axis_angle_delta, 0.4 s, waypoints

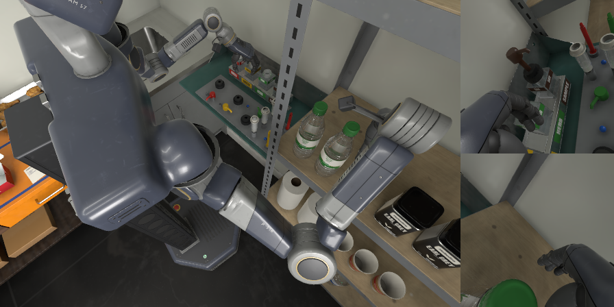R 493 -356 1230, 0 0 -100, 94 34 0, 96, tips 15 -12 123, 21 106 124, 4 106 125, -13 107 122, -28 104 102. L 514 200 1062, 1 0 -100, -73 68 0, 51, tips 15 -14 124, 24 -79 125, 6 -79 126, -10 -40 65, -21 -39 59. Base. Camera 59 -432 1744, 23 43 -87, 82 -57 -7

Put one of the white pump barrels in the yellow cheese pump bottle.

right position: 0.0 0.0 0.0; rotation: -0.18 -0.31 -0.93 0.1
left position: -6.7 -13.3 0.3; rotation: 0.02 0.22 0.98 0.5; gripper: 5.1; thumb: 0.0 0.0 0.0; index: 0.0 0.0 0.0; middle: 0.0 0.0 0.0; ring: 0.0 0.0 0.1; little: 0.0 0.0 0.1
base: 0.0 0.0 0.0
